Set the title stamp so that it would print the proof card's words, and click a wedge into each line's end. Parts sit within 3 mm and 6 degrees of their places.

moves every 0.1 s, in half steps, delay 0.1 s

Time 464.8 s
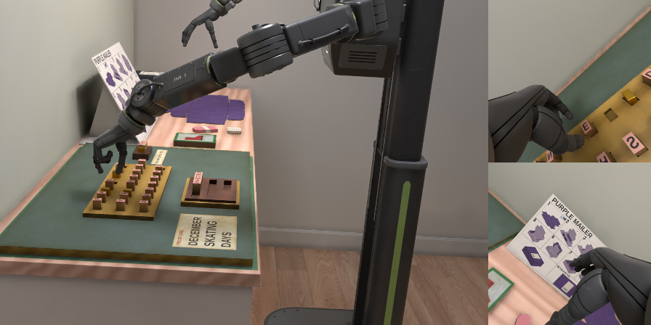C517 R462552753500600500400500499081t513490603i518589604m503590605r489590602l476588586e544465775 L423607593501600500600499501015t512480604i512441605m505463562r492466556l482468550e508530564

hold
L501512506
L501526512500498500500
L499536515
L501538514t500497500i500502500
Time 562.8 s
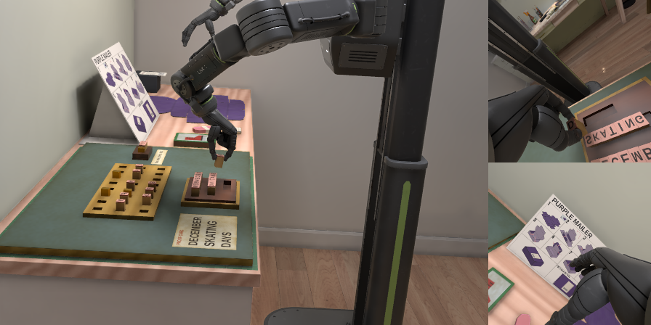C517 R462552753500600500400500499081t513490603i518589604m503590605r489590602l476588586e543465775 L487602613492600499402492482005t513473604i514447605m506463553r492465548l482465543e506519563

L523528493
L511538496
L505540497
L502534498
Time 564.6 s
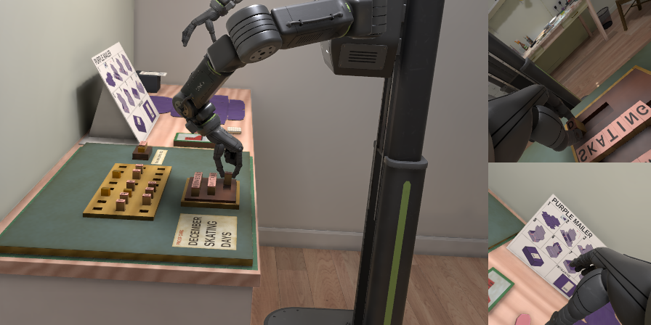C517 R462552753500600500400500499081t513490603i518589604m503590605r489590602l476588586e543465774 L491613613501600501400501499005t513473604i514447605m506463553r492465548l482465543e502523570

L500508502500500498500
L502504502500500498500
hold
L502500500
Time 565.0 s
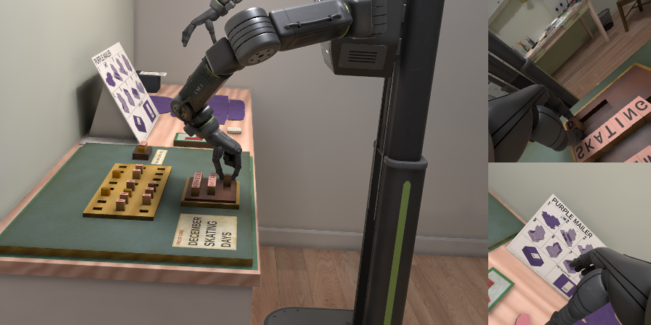C517 R462552753500600500400500499081t513490603i518589604m503590605r489590602l476588586e543465774 L491614614503600501400503499005t513473604i514447605m506463553r492465548l482465543e501525571

hold
hold
L502500500t501495498i501506498
L502500502t500499500i500501500
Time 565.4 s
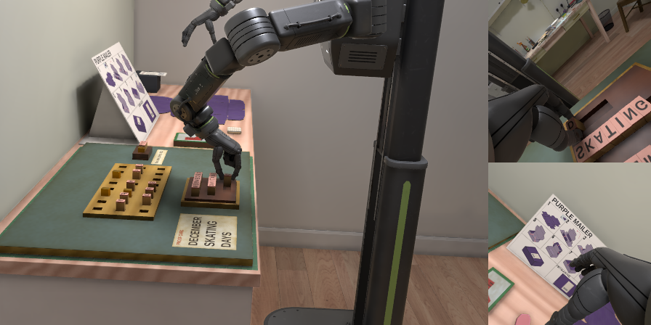C517 R462552753500600500400500499081t513490603i518589604m503590605r489590602l476588586e543465774 L491614614503600501400503499005t513473604i514447605m506463553r492465548l482465543e501525571

Lt500501500i500499500
Lt500501500i500498500
Lt500501500
Li500499500
hold
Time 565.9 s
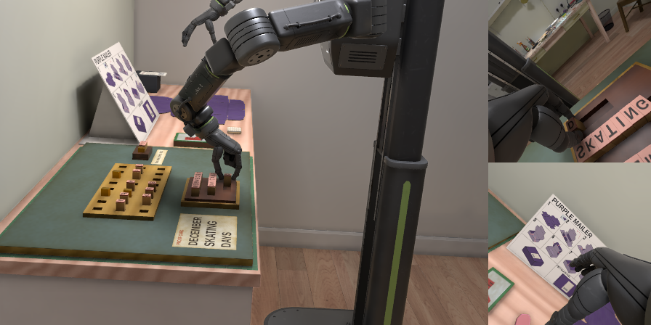C517 R462552753500600500400500499081t513490603i518589604m503590605r489590602l476588586e543465774 L491614614503600501400503499009t513475604i514445605m506463553r492465548l482465543e501525572

L502496500
L502486500t500501500m500501503r500500501l500500501
L502476498t500504500i499497500m500501506r500502503l501502503e498482498
L500466498500494502500m500501507r500501505l500502504
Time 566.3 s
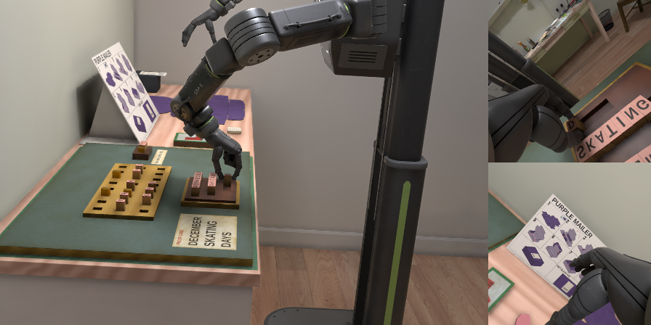C517 R462552753500600500400500499081t513490603i518589604m503590605r489590602l476588586e543465774 L491614614503600501400503499009t513475604i514445605m506463553r492465548l482465543e501525571

L493460497499484506500t500504500r500501503l500501502
L477462499497458517500i500499500r500500502l500500501
L459466501494430528500m499500502r500500502l500500501
L441476500487398535500e532470456
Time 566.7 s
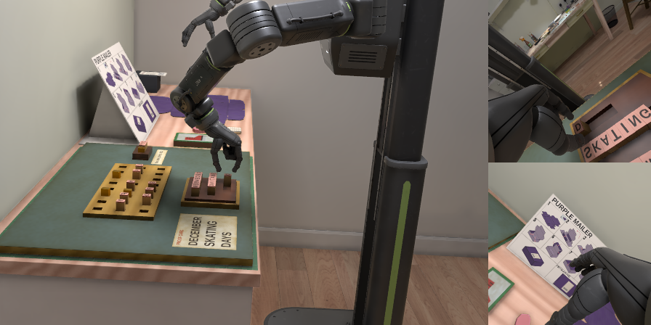C517 R462552753500600500400500499081t513490603i518589604m503590605r489590602l476588586e543465774 L490609614500600500400500491014t513480604i513442605m506464560r492466552l482467547e502520569

L427484501482376541500r500500502l500500501e530478461
L417492503475362536500m500499501r500500502l501500503e523486473
L409496505474356530500e508490490
L405498504478352519500e490488510
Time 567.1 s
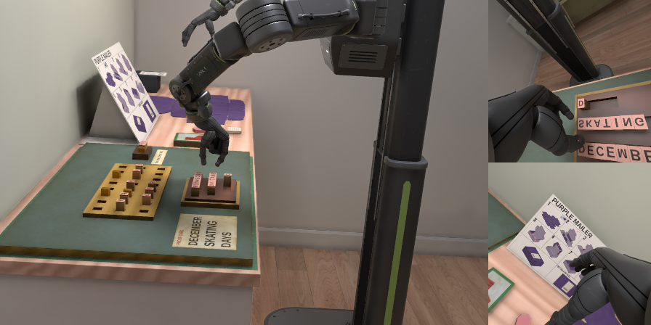C517 R462552753500600500400500499081t513490603i518589604m503590605r489590602l476588586e543465774 L479606614484598486424478439015t513480604i513441605m505464562r492466554l482467548e507517562

L400498503482352512500e485494517
L400498501493352506500e484502520
L400498499501352504500e489508515
L401498497513352505500e490506512
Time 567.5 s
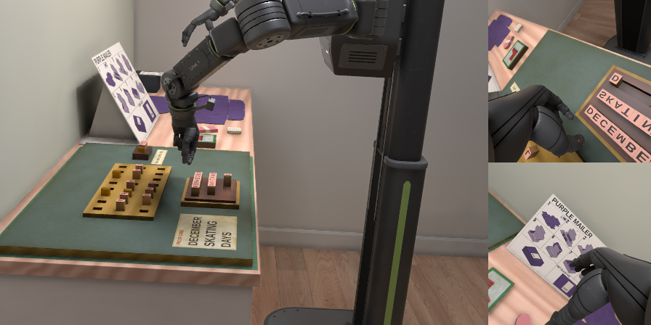C517 R462552753500600500400500499081t513490603i518589604m503590605r489590602l476588586e543465774 L464605614497594465490465407015t513480604i513441605m505463562r492466555l482467550e505516564

L403498494521352512500e497508505
L404496492527352521500e503512497
L410498493529356531500e516538486
L419502493526368537500e523560483
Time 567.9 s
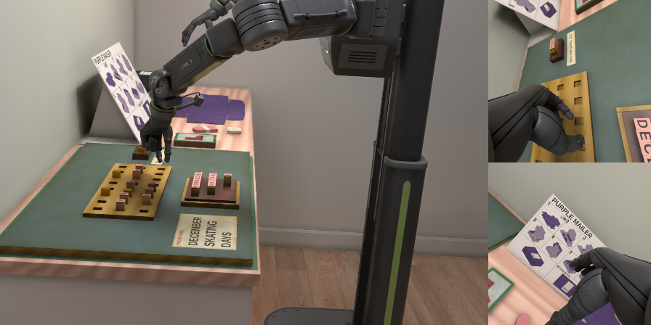C517 R462552753500600500400500499081t513490603i518589604m503590605r489590602l476588586e543465774 L449605614516596479561473426015t513480604i513441605m505463562r492466555l482467550e504517565

L429504495521384541500
L448510495513412534500
L465514497508442527500
L481512498503468516500
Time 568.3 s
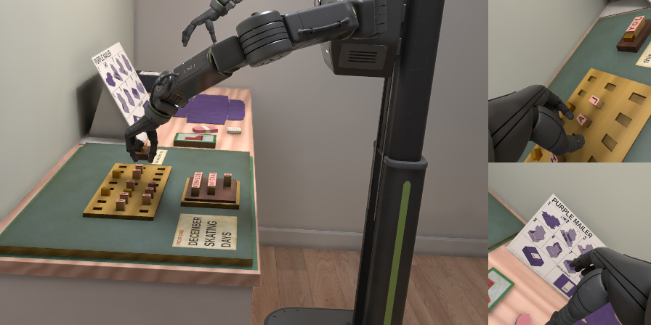C517 R462552753500600500400500499081t513490603i518589604m503590605r489590602l476588586e543465774 L438606613506600498597494477015t513480604i513441605m505463562r492466555l482467550e507526563

L492508500
hold
L502500500500498502500
L502500500
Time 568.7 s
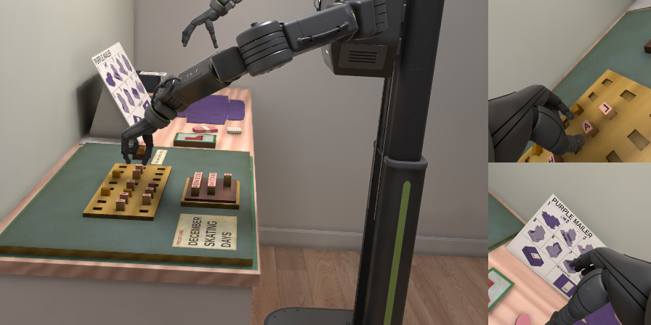C517 R462552753500600500400500499081t513490603i518589604m503590605r489590602l476588586e543464774 L435608613500600500600500491015t513480604i513441605m505463562r492466555l482467550e507529564

hold
L502502500
L502512508
L503526514500498500500
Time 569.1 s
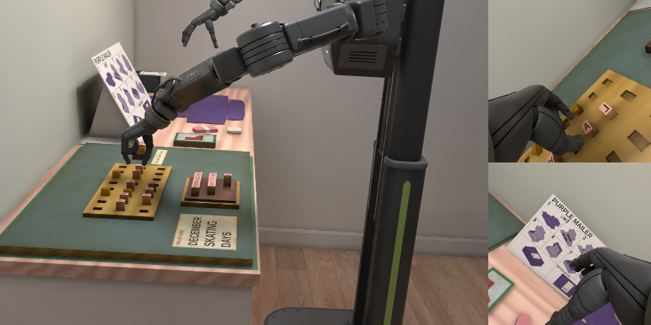C517 R462552753500600500400500499081t513490603i518589604m503590605r489590602l476588586e543464774 L435608613499600501600501491015t513480604i513441605m505463562r492466555l482467550e507530564

L501534516
L503536514t500498500i500502500
L502530508t500496500i500505500
L503522503
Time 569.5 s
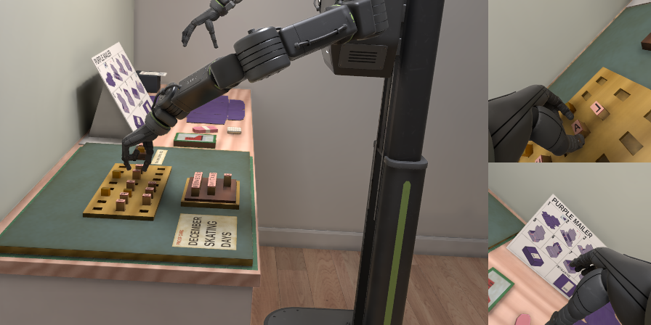C517 R462552753500600500400500499081t513490603i518589604m503590605r489590602l476588586e543464774 L435613616500600501600500492014t513479604i513442605m505463562r492466555l482467550e506533567

Lt500496500i500505500
Lt500497500i500505500
Lt500497500i500505500
Lt500499500i500502499
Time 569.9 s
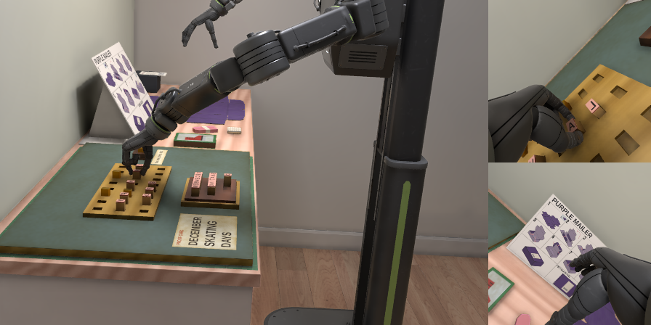C517 R462552753500600500400500499081t513490603i518589604m503590605r489590602l476588586e543464774 L435615616499600501600501492008t513476604i513447606m505463562r492466555l482467550e506535568

L502496500t500495499i501506498m500500499r500500499l500500499
L502492500t501490497i502510496m500500497r500500497l500500498
L502480500t501489496i502511496
L504464499t501488496i502511496m500500497l500500498e498476492
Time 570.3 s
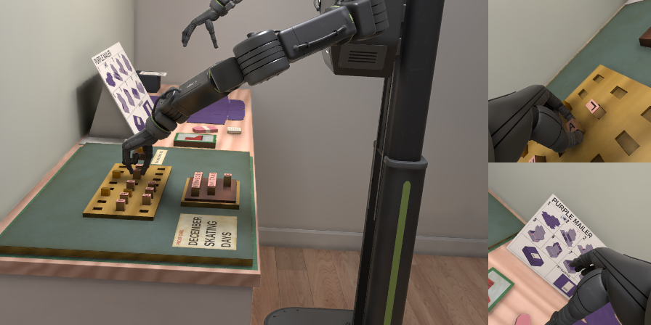C517 R462552753500600500400500499081t513490603i518589604m503590605r489590602l476588586e543465774 L435615616499600500600501492006t513475604i513449605m505463560r492466553l482467549e506535568

L508446498m500500497r500500498l501500498
L518434496i501511497r500500498
L538438494500498500500t501489497m500500497r500500498l500500498
L563452491
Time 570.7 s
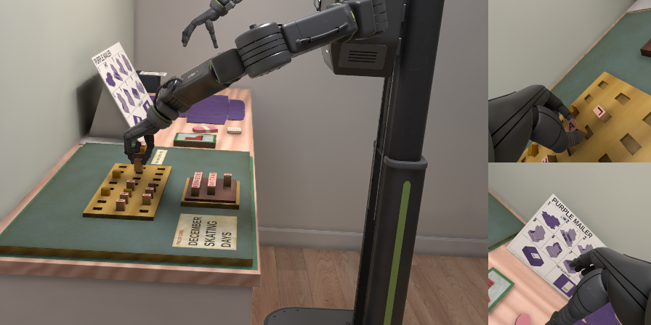C517 R462552753500600500400500499081t513490603i518589604m503590605r489590602l476588586e543464774 L436607616499600500600501492006t513475604i513449605m505463557r492466551l483467547e507530565

L591470487500496498500m500500498r499500498l500500498
L611482484500496500500m500500498r499500498e556492445
L623490482500494500500e562492444
L629496483
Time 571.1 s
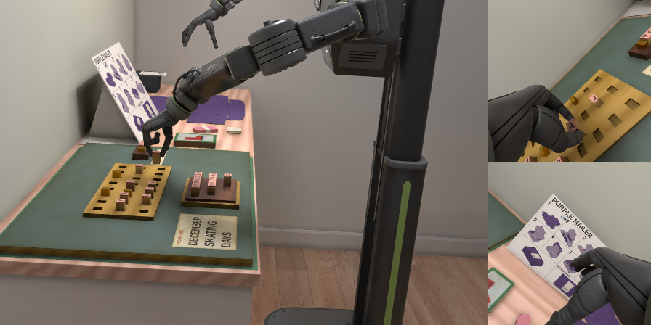C517 R462552753500600500400500499081t513490603i518589604m503590605r489590602l476588586e543464774 L449602614499600500600501494006t513475604i513449605m505463554r492467549l482467545e513528557

L631498482500494498500i502511496m500499499r500499499l500499499
L633500482
L631500482500494498500
L631502482
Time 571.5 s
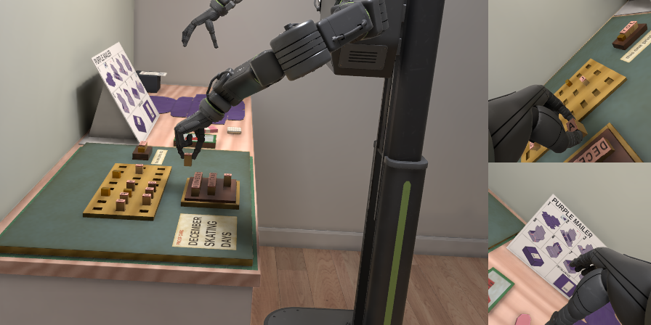C517 R462552753500600500400500499081t513490603i518589604m503590605r489590602l476588586e543464774 L469602611499600500600501497007t513475604i513449605m505462553r492466548l482466544e524527549

L619504485500494498500e563500468
L606506488e554498474
L576510492e535500484
L552518495e523504491
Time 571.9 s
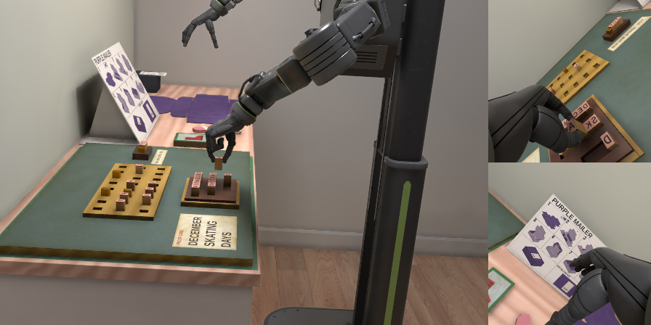C517 R463552753500600500400500499081t513490603i518589604m503590605r489590602l476588586e543465774 L487602609499600500600501499007t513475604i513449605m505462553r492466548l482466544e534528544

L528528496e506510501
L514540497500500500500e497516505
L506540499e491516506
L502534500
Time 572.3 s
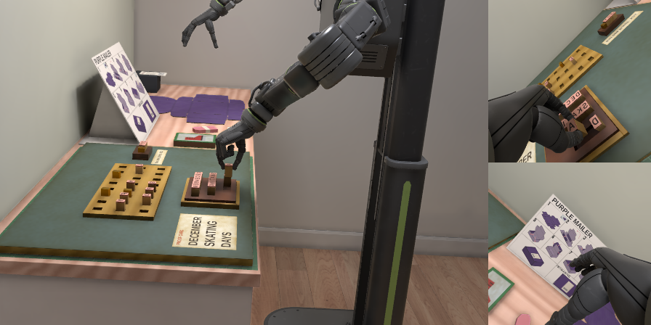C517 R462552753500600500400500499081t513490603i518589604m503590605r489590602l476588586e543464774 L491607608500600500600500500007t513475604i513449605m505462553r492466548l482466544e537529543

L502520500
hold
hold
hold
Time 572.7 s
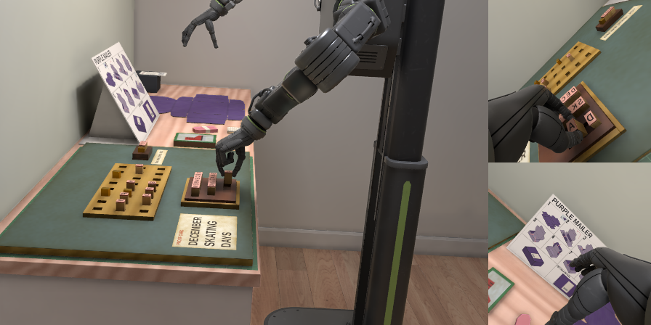C517 R462552753500600500400500499081t513490603i518589604m503590605r489590602l476588586e543464774 L491610608500600500600500500007t513475604i513449605m505462553r492466548l482466544e536531544

L502500502
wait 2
L501500504502498500500
L500502508502498502500
L499502513
L499504513502498502500
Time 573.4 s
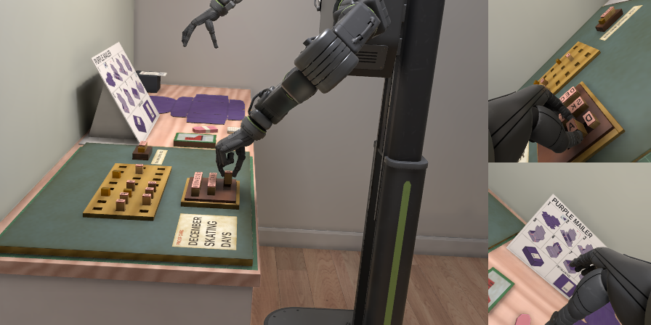C517 R462552753500600500400500499081t513490603i518589604m503590605r489590602l476588586e543464774 L491610608500600501600500500007t513475604i513449605m505462553r492466548l482466544e535531544

L498508509
L499510506
L501514504
L503514503500500502500
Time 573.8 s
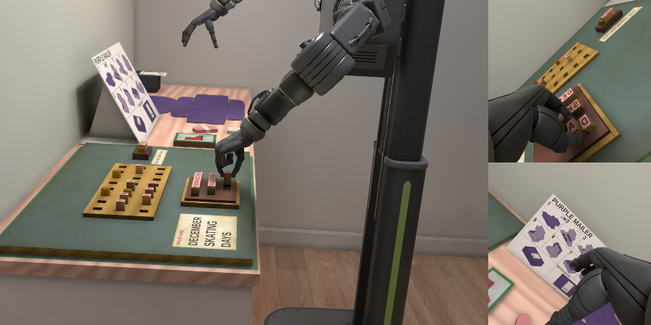C517 R462552753500600500400500499081t513490603i518589604m503590605r489590602l476588586e543464774 L491612610499600501600501501007t513475604i513449605m505462553r492466548l482466544e534533545

L503514503
L503512503
hold
hold
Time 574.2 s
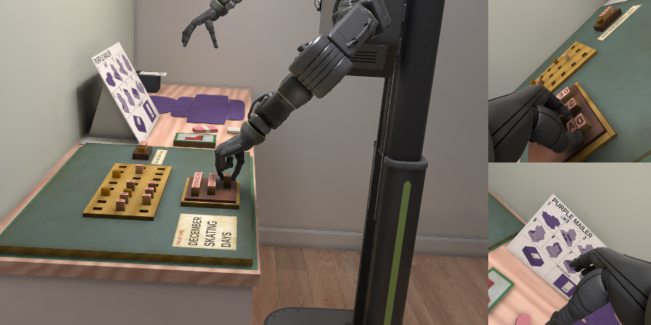C517 R462552753500600500400500499081t513490603i518589604m503590605r489590602l476588586e543464774 L491614611498600502600502501007t513475604i513449605m505462553r492466548l482466544e533534546

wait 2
Lt501494499i501505499
L500500502t500501500i500501500
L502500502i500499500
Lt500502500i500499500
L504500501i500498500
hold
L504498501
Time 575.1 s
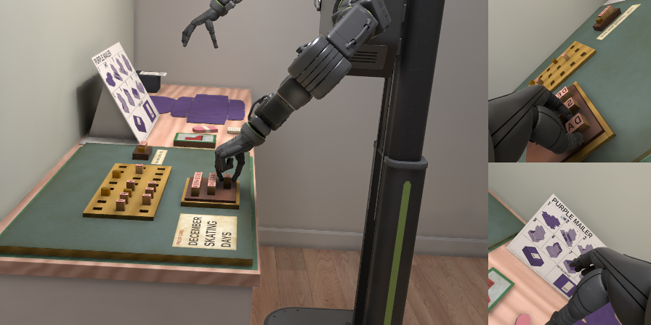C517 R462552753500600500400500499081t513490603i518589604m503590605r489590602l476588586e543465774 L491614611498600502600502501010t512477604i513447606m505462553r492466548l482466544e533535546

L502494500i499498500m500501503r500500502l500500501
L502486500m500500504r500501505
L502476498t500501500i500497499m500501506l500501504
L497466495t500503500i500497499m500500503
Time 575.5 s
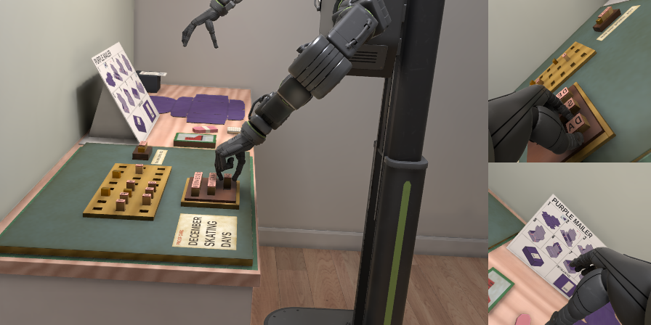C517 R462552753500600500400500499081t513490603i518589604m503590605r489590602l476588586e543464774 L491613611498600502600502501011t512477604i513444606m505462556r492466551l482466545e533534546

L490460490i500497500m500500502r500500502
L471460471m500500502r500500502l500500501
L451466453l500500501
L428474432m500500502l500500501
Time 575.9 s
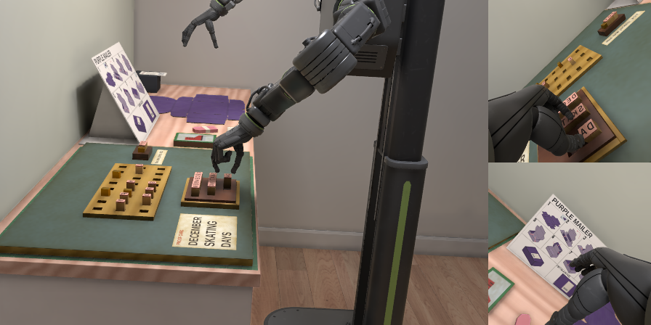C517 R462552753500600500400500499081t513490603i518589604m503590605r489590602l476588586e543464774 L489608609498600502600502501015t512480604i513441605m505463560r492467554l482467548e535531544

L411482417r500499501l501500501e512460487
L400490407500502500500m500500501l501500501
L395494402m500500501r500500501
L393496402l500500501
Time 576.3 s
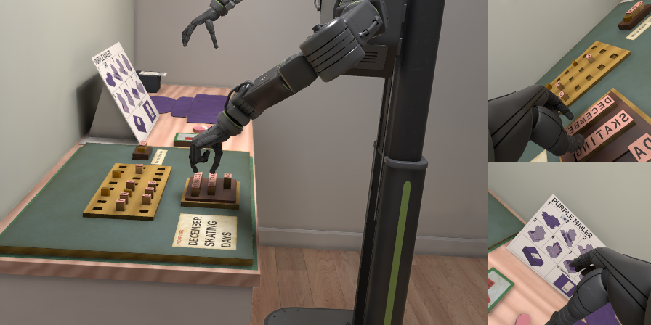C517 R462552753500600500400500499081t513490603i518589604m503590605r489590602l476588586e543464774 L475606597499600502600501501016t512480604i513441605m505463561r492466555l482467549e538525542

L393496402498500500500
L393496402
L393496402
L393496402498500500500
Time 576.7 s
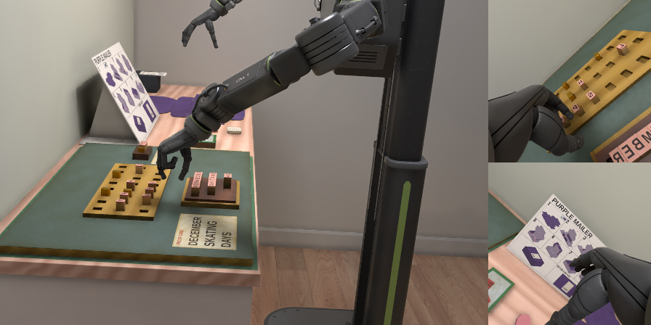C517 R462552753500600500400500499081t513490603i518589604m503590605r489590602l476588586e543464774 L458606581500600501600500500016t512480604i513441605m505463562r492466556l482467550e535523543

L396496404e437488530
L403500412
L416502422
L436508442
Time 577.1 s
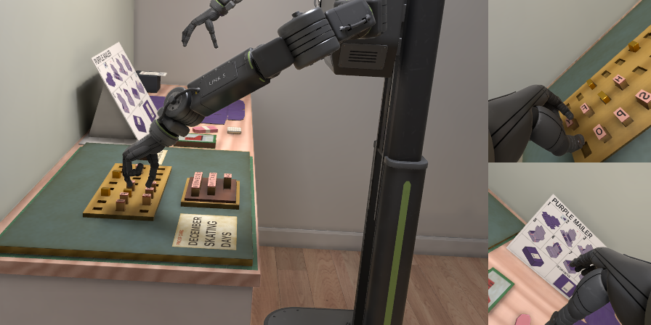C517 R462552753500600500400500499081t513490603i518589604m503590605r489590602l476588586e543464774 L442606567500600501600500500016t512480604i513441605m505463562r492466556l482467550e527521546

L459514462
L479512480
hold
hold
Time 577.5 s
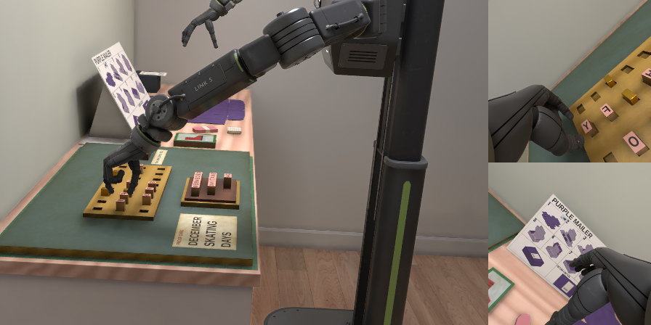C517 R462552753500600500400500499081t513490603i518589604m503590605r489590602l476588586e543464774 L435608561500600501600500500016t512480604i513441605m505463562r492466556l482467550e520522551

hold
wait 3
L503500503
L505500503
hold
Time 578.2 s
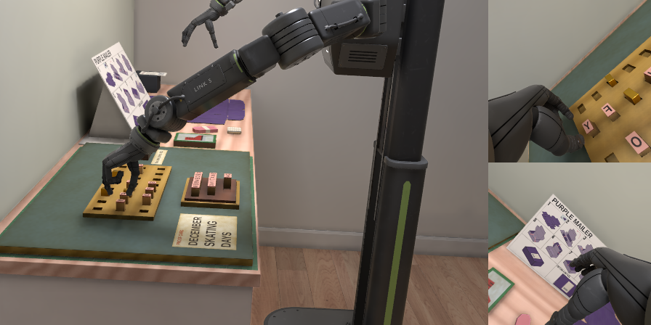C517 R462552753500600500400500499081t513490603i518589604m503590605r489590602l476588586e543464774 L435608561500600500600500500016t512480604i513441605m505463562r492466556l482467550e520522551

hold
hold
L502510510
L502522518
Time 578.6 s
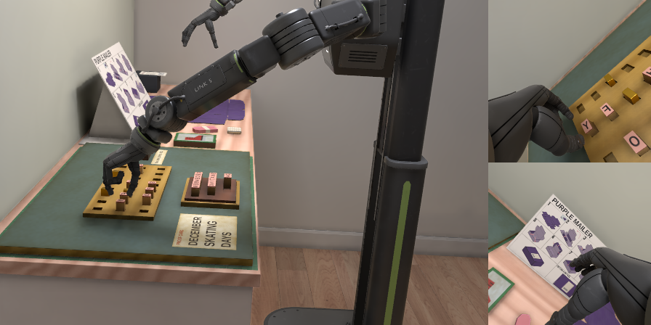C517 R462552753500600500400500499081t513490603i518589604m503590605r489590602l476588586e543464774 L435608561500600500600500500016t512480604i513441605m505463562r492466556l482467550e520522551

L500534520
L501536516t500498500i500503500
L502530508t500496500i500505500
L503520503i500505500
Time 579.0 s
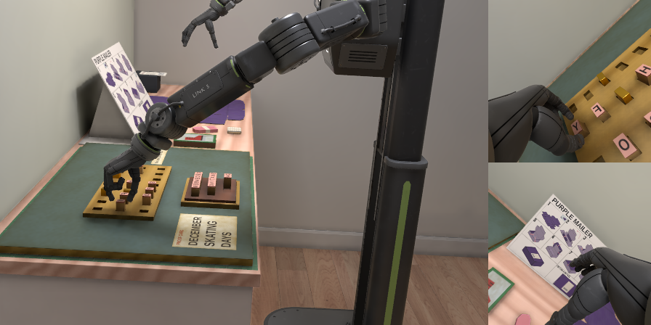C517 R462552753500600500400500499081t513490603i518589604m503590605r489590602l476588586e543464774 L435613563500600500600500500014t512479604i513442605m505463562r492466556l482467550e518525553

L502510502t500497500i500505500
L502504502t500497500i500505500
Lt500497500i500506500
Lt501500500i500503499
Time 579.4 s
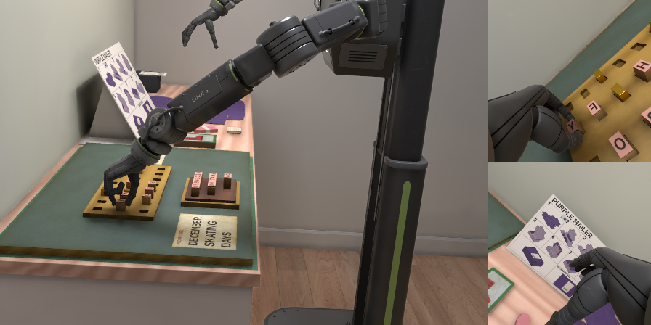C517 R462552753500600500400500499081t513490603i518589604m503590605r489590602l476588586e543464774 L435615564500600500600500500008t513476604i513448606m505463562r492466556l482467550e518526553

L502498502t500495499i501506498r500500499l500500499
L504492499t501490497i502510496m500500497r500500497l500500498
L504480499t501488497i502511496l501500498
L504464501t501488496i502512496r500500497l501500498
